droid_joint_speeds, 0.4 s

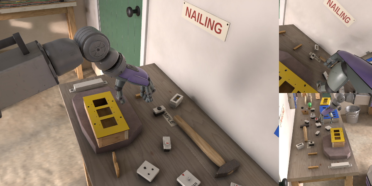R joints -5 101 104 -5 -63 8, 736 64 173, 1 0 -100, 100 -3 1, 52, tips 15 14 122, 21 81 123, 4 81 123, -13 82 120, -28 82 106. Torso joints 586. Base. Camera 502 -407 601, 37 69 -62, 89 -45 3

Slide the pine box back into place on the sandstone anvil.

[-0.29, 0.05, -0.119, -0.22, -0.10, 0.39, 0.43, 0.000, 0.000, 0.000, 0.000, 0.000, 0.000, 0.000, 0.000, 0.000, 0.000, 0.000, 0.000, 0.000, 0.000, 0.000, 0.000, 0.000, 0.000, 0.000]
